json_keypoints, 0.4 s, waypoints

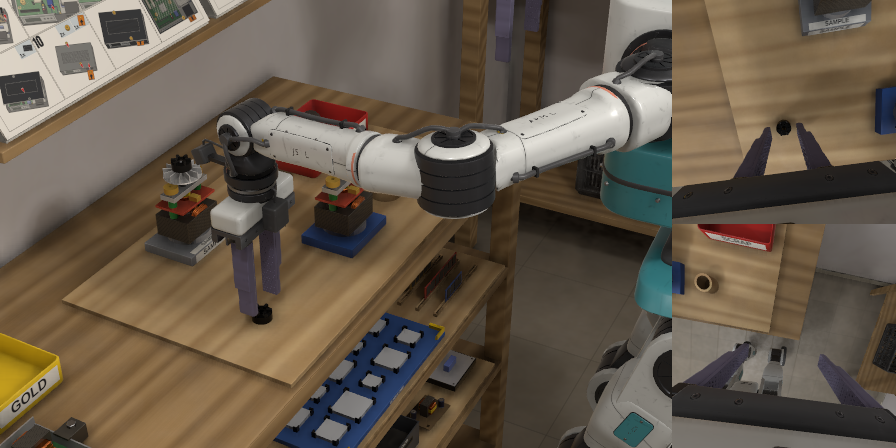R 355 -153 205, 0 0 -100, 0 -100 0, 128. L 491 473 47, 0 0 -100, -4 -100 0, 46. Base. Camera -198 1517 955, 40 -74 -54, -89 -46 -3
{"right": {"points": [355.0, -153.4, 324.8, 355.1, -79.3, 204.8, 354.9, -227.3, 204.8]}, "left": {"points": [491.3, 472.6, 167.5, 490.0, 440.1, 47.4, 492.9, 505.9, 47.6]}, "base": [0.0, 0.0, 0.000]}

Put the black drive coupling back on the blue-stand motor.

{"right": {"points": [355.1, -153.1, 324.7, 355.2, -79.1, 204.7, 355.0, -227.1, 204.7]}, "left": {"points": [490.9, 472.6, 144.6, 489.5, 440.2, 24.5, 492.4, 505.9, 24.7]}, "base": [0.1, 0.0, 0.000]}
